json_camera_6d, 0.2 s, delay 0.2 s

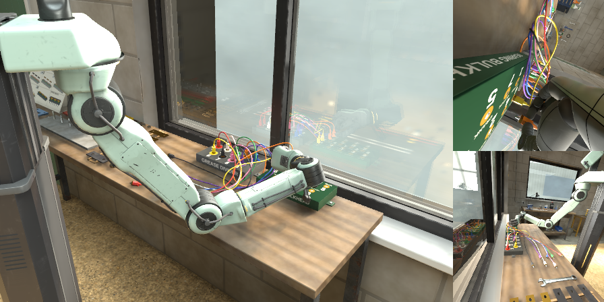R 234 30 1438, 43 -12 89, -89 -20 40, 1, tips 23 41 129, 25 67 131, 8 54 75, -14 52 66. Base. Camera 742, 0 -90 -44
{"arm": {"position": [0.234, 0.030, 1.438], "rotation": [-0.126, 0.973, 0.195, -0.894, -0.196, 0.402], "gripper": 0.001, "thumb": [0.023, 0.041, 0.129], "index": [0.025, 0.067, 0.131], "middle": [0.008, 0.054, 0.075], "ring": [-0.014, 0.052, 0.066]}, "base": [0.000, 0.000, 0.000]}

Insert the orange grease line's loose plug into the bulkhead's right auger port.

{"arm": {"position": [0.232, 0.042, 1.445], "rotation": [-0.116, 0.970, 0.216, -0.895, -0.196, 0.401], "gripper": 0.000, "thumb": [0.024, 0.051, 0.124], "index": [0.027, 0.057, 0.125], "middle": [0.008, 0.054, 0.076], "ring": [-0.014, 0.052, 0.066]}, "base": [0.000, 0.000, 0.000]}
